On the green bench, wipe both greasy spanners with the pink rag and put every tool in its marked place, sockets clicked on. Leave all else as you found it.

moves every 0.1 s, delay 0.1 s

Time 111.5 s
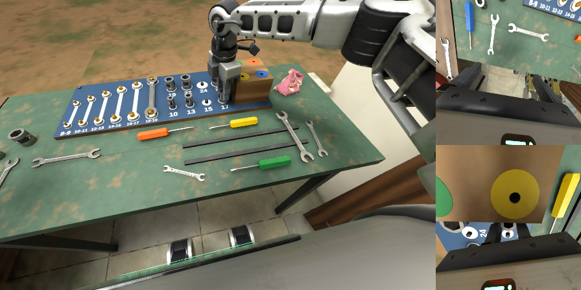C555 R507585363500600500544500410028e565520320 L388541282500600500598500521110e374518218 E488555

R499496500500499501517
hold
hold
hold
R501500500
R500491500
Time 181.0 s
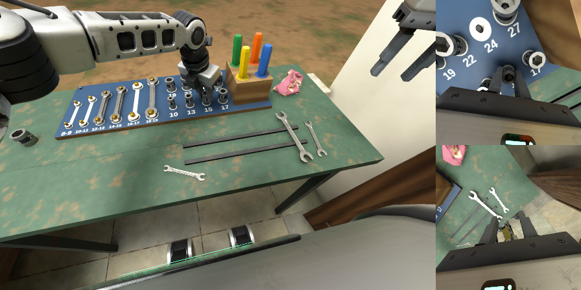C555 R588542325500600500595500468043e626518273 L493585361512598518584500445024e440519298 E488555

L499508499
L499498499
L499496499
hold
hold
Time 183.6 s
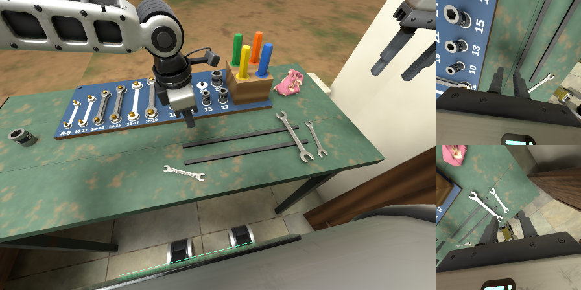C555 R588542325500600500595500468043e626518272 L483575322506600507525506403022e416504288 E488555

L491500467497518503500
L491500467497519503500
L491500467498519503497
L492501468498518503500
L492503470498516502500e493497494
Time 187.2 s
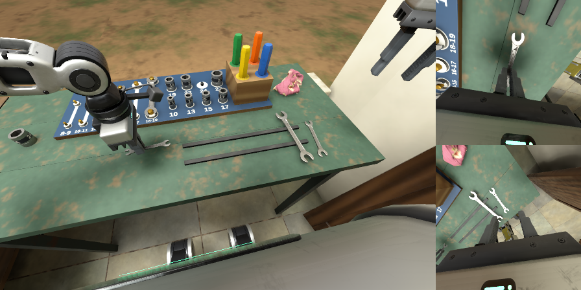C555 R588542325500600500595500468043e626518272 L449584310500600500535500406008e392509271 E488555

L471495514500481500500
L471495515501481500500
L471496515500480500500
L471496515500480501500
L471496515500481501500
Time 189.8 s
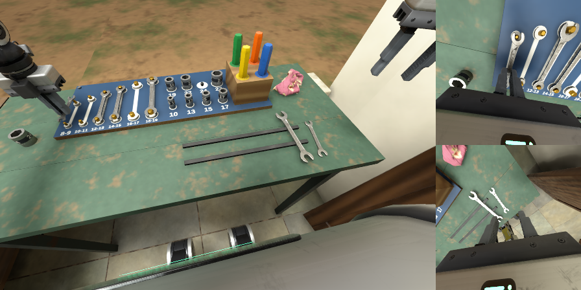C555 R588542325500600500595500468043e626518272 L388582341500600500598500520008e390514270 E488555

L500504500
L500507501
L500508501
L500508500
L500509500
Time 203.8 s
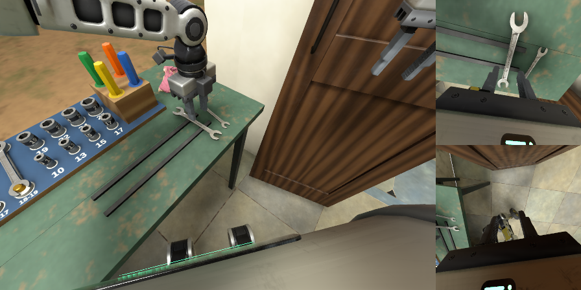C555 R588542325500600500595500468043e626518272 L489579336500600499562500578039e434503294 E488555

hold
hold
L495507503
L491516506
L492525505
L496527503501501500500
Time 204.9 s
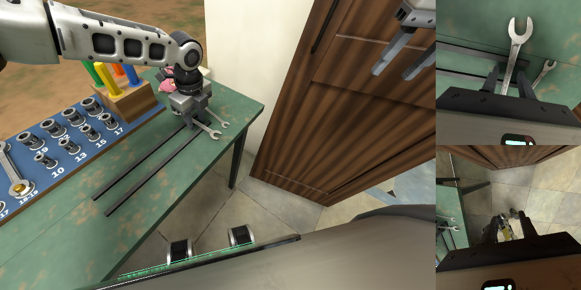C555 R588542325500600500595500468043e626518272 L486591338500600500563500578039e433510295 E488555

L500500499500500500461
hold
L500500500
hold
L500498500
L500490500
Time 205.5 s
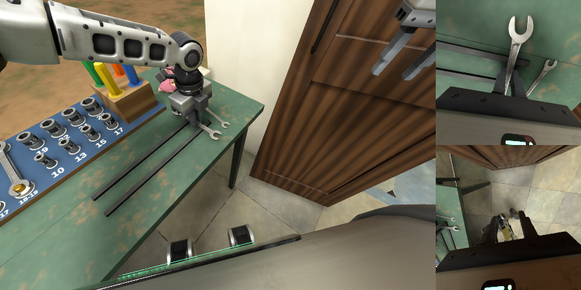C555 R588542325500600500595500468043e626518272 L486591338500600500563500578012e433510295 E488555

L500479500e500485497
L497466498
L492460492
L481466481
L470478470
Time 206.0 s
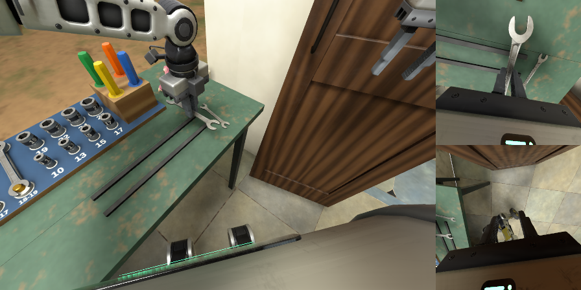C555 R588541325500600500595500468043e626518272 L482575334500600501563499578012e427499291 E488555

L463490464e459482477
L460497462e459486474
L459500462e459491471
L458501462
L457500464
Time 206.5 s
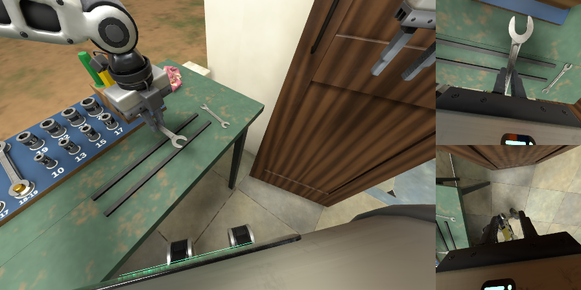C555 R588542325500600500595500468043e626518272 L461573314500600501563499578012e404493276 E488555

L455500465
L454500467e463505457
L454501469e463513453
L452501472e464523450
L450501474e467531446
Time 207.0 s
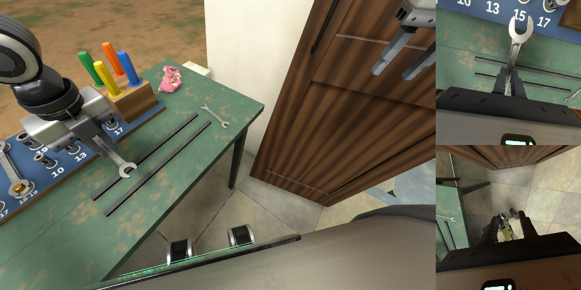C555 R588541325500600500595500468043e626518272 L436573297501600501563499578012e383499251 E488555

L448500477e473533444
L446500480499499501500
L445500484
L444500487
L443500491
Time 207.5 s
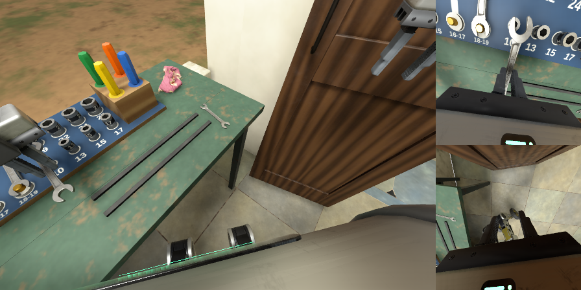C555 R588542325500600500595500468043e626518272 L408573287501600500562499578012e374515223 E488555

L443500493
L443500496
L443500498499500500500
L442500500
L444502500
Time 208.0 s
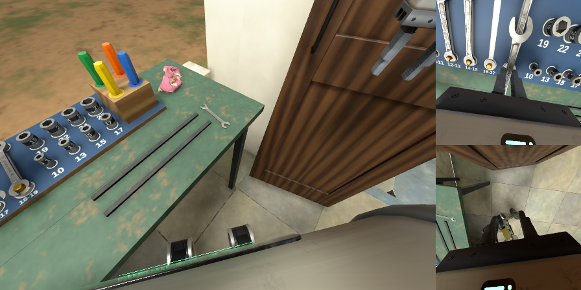C555 R588542325500600500595500468043e626518272 L378573285501600500562499578012e374522213 E488555

L456510501
L471519501
L485522501
L494519500
L499511500
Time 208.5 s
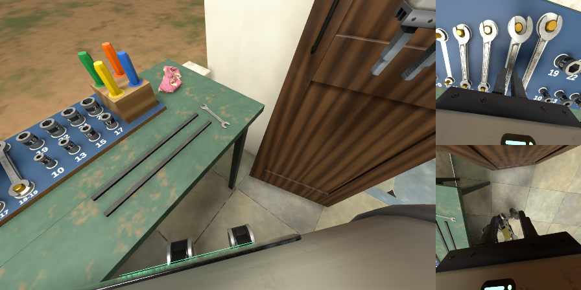C555 R588541325500600500595500468043e626518272 L365581285501600499562500578012e374522214 E488555

L500504500
hold
hold
L500502500
L500506500
L500508500
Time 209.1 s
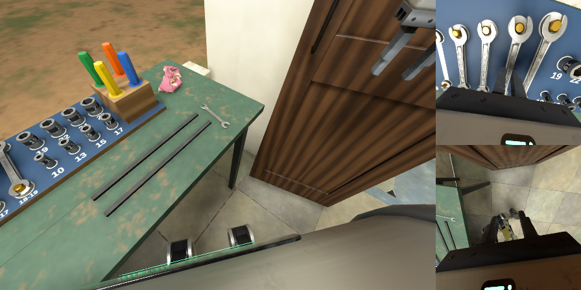C555 R588542325500600500595500468043e626518272 L365583285501600499562500578012e374522214 E488555

L500508500
L500507500
L500506500
L500504500
hold
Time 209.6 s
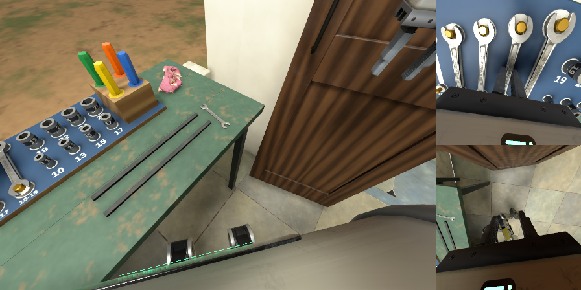C555 R588542325500600500595500468043e626518272 L365587285500600500562500578012e374522215 E488555

hold
L500502500500500500517
hold
hold
hold
L500495499
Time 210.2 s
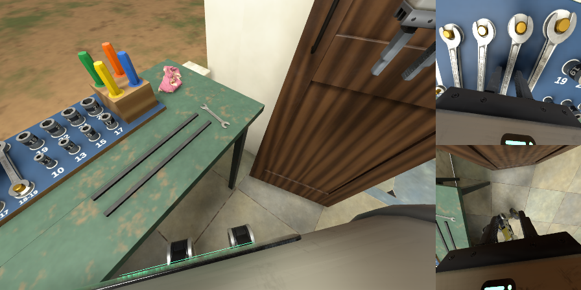C555 R588542325500600500595500468043e626518272 L365587285500600500562500578029e374522215 E488555

L500485500
L504475502
L513468506
L525472511500501499500
L538485518500502500500
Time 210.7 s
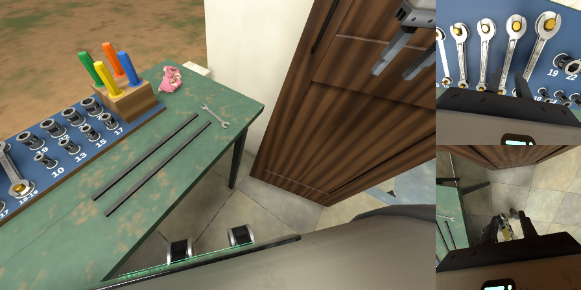C555 R588541325500600500595500468043e626518272 L368576287500600500562500578029e374521216 E488555

L546497522499502500500
L549502523499502500500
L549503523500502500500
L550502522e503486532
L549502522501502499500e506484535
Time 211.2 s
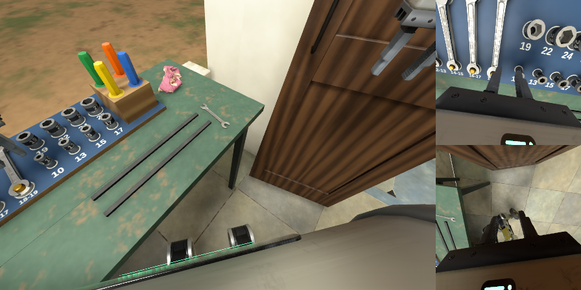C555 R588541325500600500595500468043e626518272 L393575299500600499565501576029e374515232 E488555

L548502523
L549502523500502499500
L549502523500502500500
L549502523500502500500
L549502522500502500500e522490542
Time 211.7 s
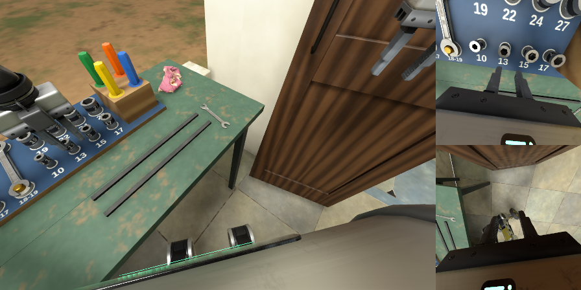C555 R588542325500600500595500468043e626518272 L420576311500600499568501573029e381509254 E488555

L549502522501502499500e526493542
L549502523501502499500e528496540
L548502523500502500497e532496539
L548502523500502500500
L549502522500502500500
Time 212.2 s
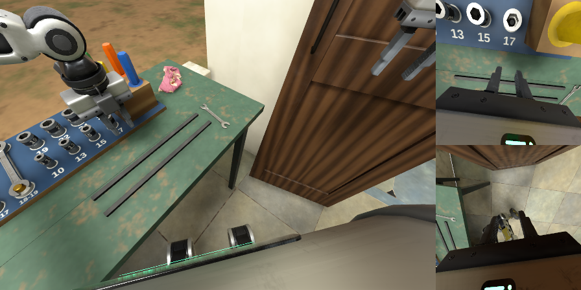C555 R588542325500600500595500468043e626518272 L446577323500600499571501571029e398506276 E488555

L549502522501502500500
L549502523501502500500
L548502523500502499500e544503526
L548502522500502499500
L548502522501502500500
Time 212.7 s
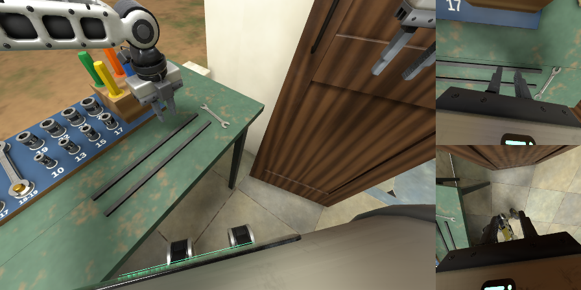C555 R588541325500600500595500468043e626518272 L472578335500600499573501568026e421508291 E488555

L549502522501502500500
L549502523501502500500
L542502520501502500500
L531501514e538507504
L517500509e523502501
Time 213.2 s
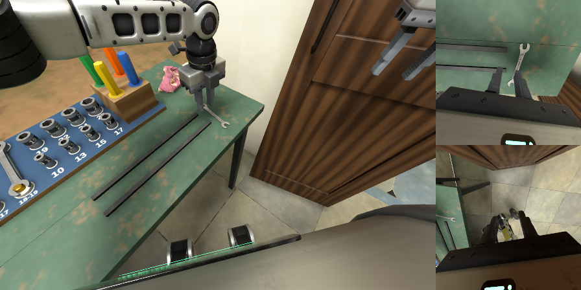C555 R588542325500600500595500468043e626518272 L497579346500600500575501566026e447514297 E488555

L507500504
hold
hold
hold
hold
hold
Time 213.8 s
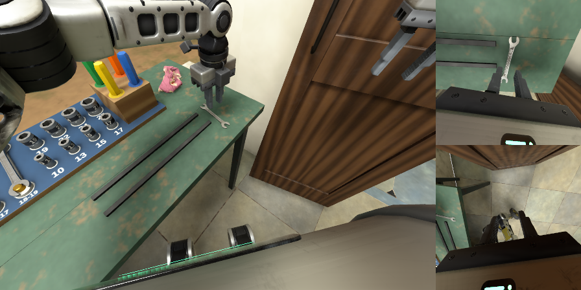C555 R588542325500600500595500468043e626518272 L500579348500600500575500566026e449514297 E488555

L499500501
hold
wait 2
L500510500500501500500
L499520500
L499527500
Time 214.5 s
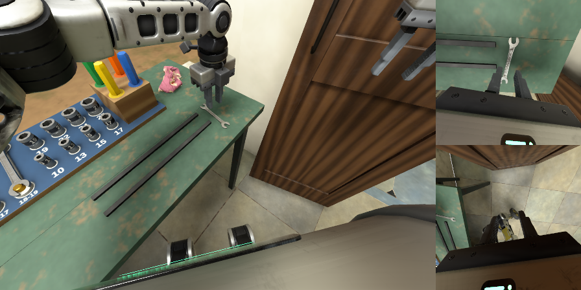C555 R588542325500600500595500468043e626518272 L500582348500600500576500565026e449517298 E488555

L499528501
L500521500
L500511500500500500500
hold
hold
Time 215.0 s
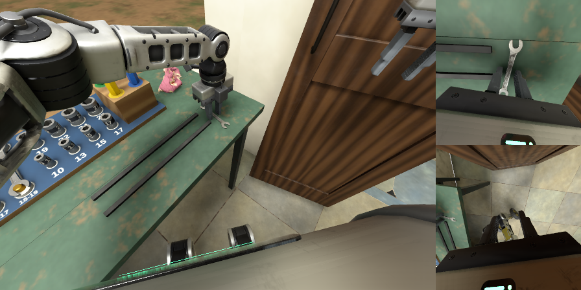C555 R588542325500600500595500468043e626518272 L500592348500600500576500565026e450522298 E488555

L500501500500500500474
hold
hold
hold
L499500500
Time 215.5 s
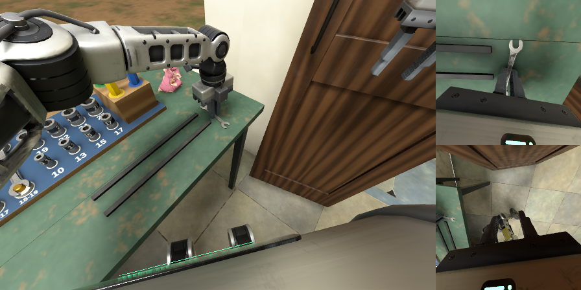C555 R588542325500600500595500468043e626518272 L500592348500600500576500565009e450522298 E488555

L499491500
L498479499500501500500
L492468495500505500500e487477499
L483466489499510500500e476473497
L473477484499515500500
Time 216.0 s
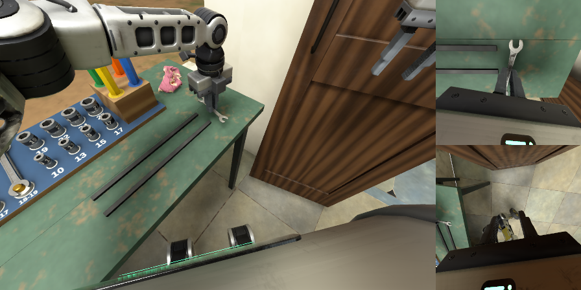C555 R588541325500600500595500468043e626518272 L496581346500600500581500559009e444513297 E488555

L467491480500518500500
L464498478500519500500
L464499477499520500500
L464500478499520500500e461495486
L464500478499520500500e463495484
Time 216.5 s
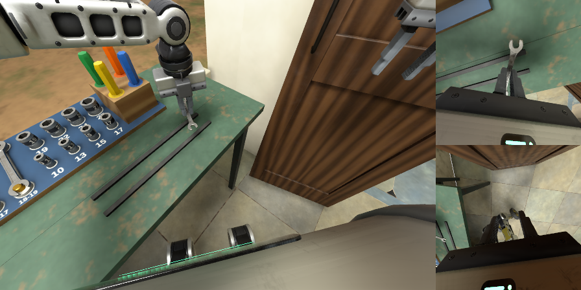C555 R588541325500600500595500468043e626518272 L477578334500600500596500527009e420509291 E488555

L464500478500519500500e463495481
L464500478500519500500
L465500477500520501500
L465500477499520501500
L464500478499520500500
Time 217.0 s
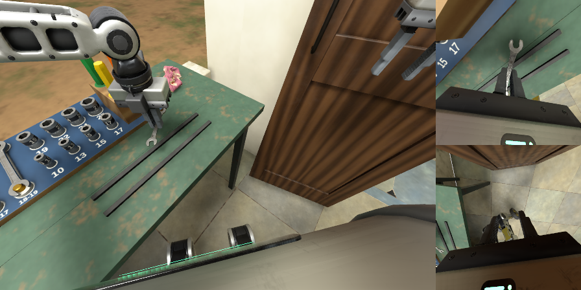C555 R588541325500600500595500468043e626518272 L458578322500600500600500490009e401508280 E488555

L464500478499520500500
L464500478500520500500
L464500478500519500500e474501468
L464500478500519501500e476500466
L464500478500520501500e478503465
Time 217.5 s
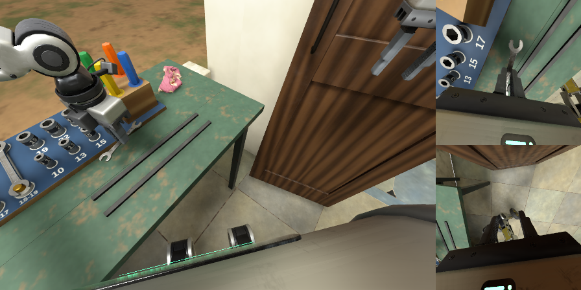C555 R588542325500600500595500468043e626518272 L438578310500600500589500455009e386510263 E488555

L464500478499520500500e479507463
L464499478499520500500e481507461
L465500477500520500500e485507461
L465500477500520501500
L464500478500520501500
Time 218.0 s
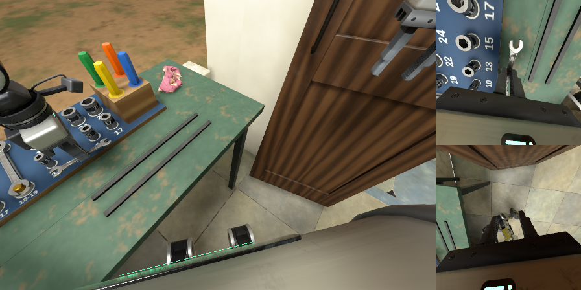C555 R588542325500600500595500468043e626518272 L419578298500600500567500426009e376514241 E488555

L464500478499520500500
L464500478500520500500
L464500478500520500500
L465500478500520500500
L464499478500520501500
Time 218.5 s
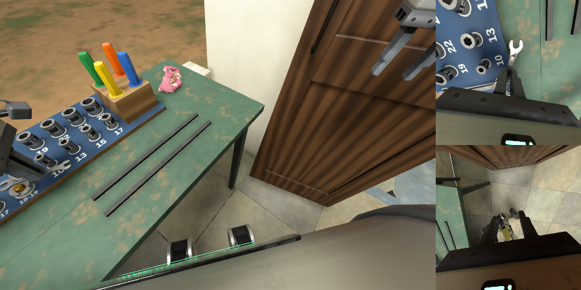C555 R588542325500600500595500468043e626518272 L400579286501600500535500407009e373521219 E488555

L464499478500520501500
L464500478500520500500
L464500478499520500500
L464500478499520501500e507511475
L465500478500521501500e508513477
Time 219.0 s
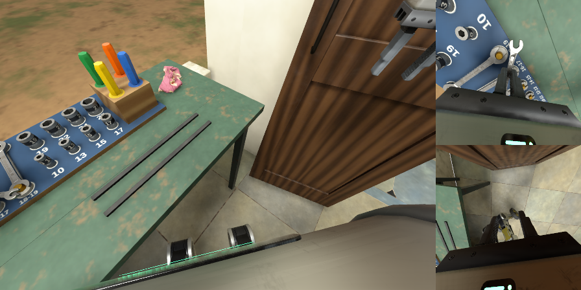C555 R588541325500600500595500468043e626518272 L380578274500600500499500400009e376526202 E488555

L465500478500521500500
L464500478500520500500
L464500477500520500500
L464499478500520501500
L465500478500520501500
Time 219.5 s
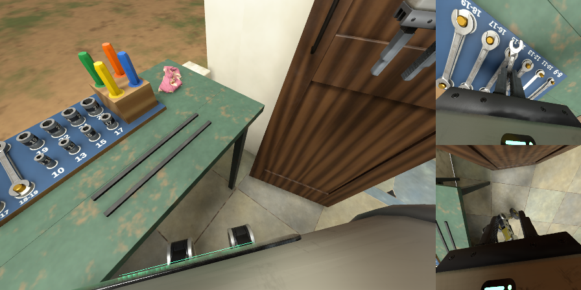C555 R588542325500600500595500468043e626518272 L361578262500600500463500407009e380530193 E488555

L465500478500520500500e504506493
L466501479500519500500
L475506485500514501500
L486511492500509501500
L494509497
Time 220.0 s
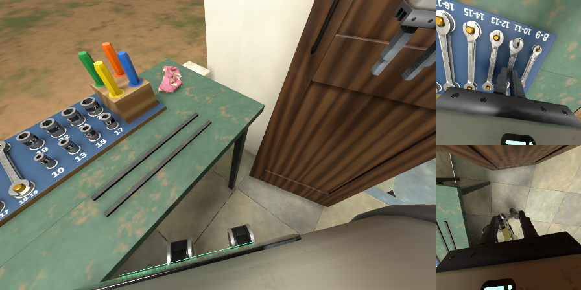C555 R588541325500600500595500468043e626518272 L346581253500600500438500421009e382532190 E488555

hold
hold
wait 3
L501499500
hold
hold
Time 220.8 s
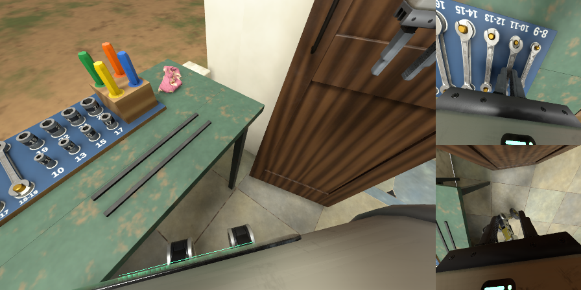C555 R588541325500600500595500468043e626518272 L346581253500600500438500422009e382532190 E488555

hold
L500504499
L500507499
L500508499
L500507500
L500508500
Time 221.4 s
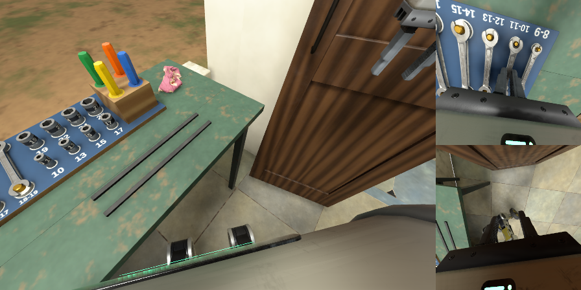C555 R588541325500600500595500468043e626518272 L346585252500600500438500422009e382532190 E488555

L500507500
L500504500
hold
hold
L500500500500500500518
hold
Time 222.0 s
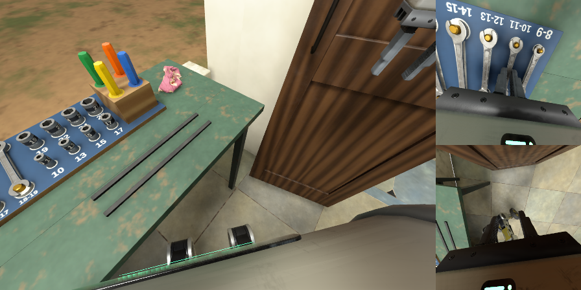C555 R588542325500600500595500468043e626518272 L346587252500600500438500422009e382531190 E488555

hold
hold
L500499500
L500491500
L502482501
L511473507
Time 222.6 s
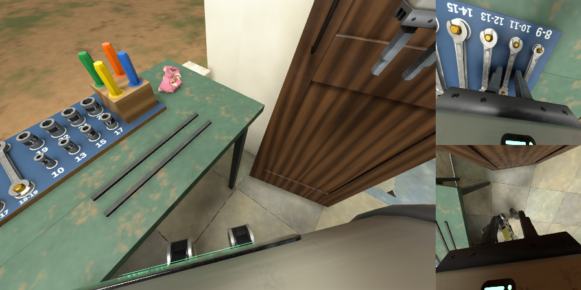C555 R588541325500600500595500468043e626518272 L346584252500600500438500422027e382531190 E488555

L521468514e497500506
L530469519e496500508
L536473523e494497512
L539476524e493494514
L539476524e492492517
